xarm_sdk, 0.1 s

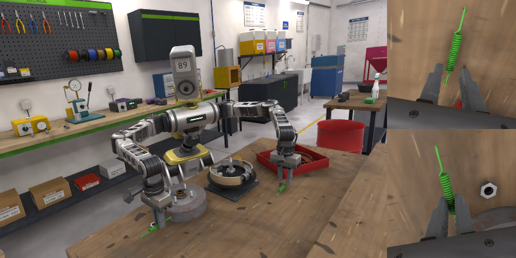R 561 -383 57, 0 -1 -100, -95 -32 0, 11. L 572 168 41, 0 0 -100, -95 -33 0, 26. Base. Camera 1226 -518 567, -88 39 -28, 43 90 -10
right.set_servo_cartesian([560.6, -383.0, 56.9, -179.9, -0.3, -71.1])
right.set_gripper_position(87)
left.set_servo_cartesian([572.2, 168.0, 41.0, 179.8, -0.2, -71.0])
left.set_gripper_position(201)
base.move(0.0, 0.0, 0.0)

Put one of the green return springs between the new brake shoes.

right.set_servo_cartesian([550.5, -338.5, 83.3, -179.7, 0.0, -71.0])
right.set_gripper_position(44)
left.set_servo_cartesian([571.9, 168.3, 40.4, 179.9, -0.2, -70.9])
base.move(0.1, 0.0, 0.0)
